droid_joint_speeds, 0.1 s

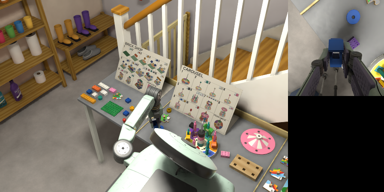R joints -97 105 79 92 76 100 -48, 567 403 134, 1 2 -100, 77 -64 -1, 23. Torso joints 571. Base. Camera -407 -286 1448, 59 45 -67, 56 -82 -6

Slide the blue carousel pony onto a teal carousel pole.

[0.07, 0.06, -0.25, 0.22, -0.17, 0.17, 0.34, 0.87, -0.008, 0.000, 0.000, 0.00]
